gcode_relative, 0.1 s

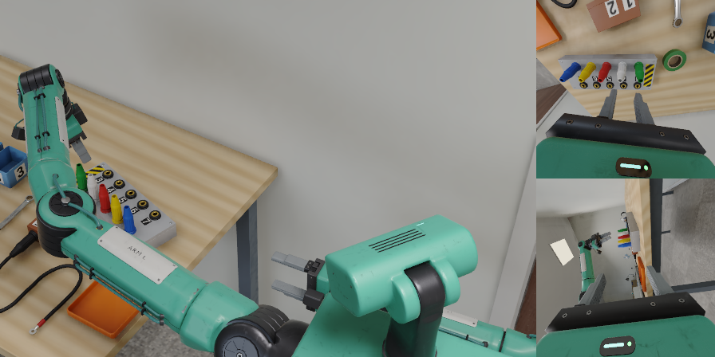R 400 363 69, 1 100 0, 0 0 -100, 76. L 448 862 174, 21 -15 -97, 56 83 0, 32. Camera -701 -143 1438, 66 32 -68, 43 -90 0

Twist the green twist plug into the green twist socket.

T2 G91 G1 X-6.0 Y-10.5 Z3.6 A-0.2 B0.2 C0.1 S70.0
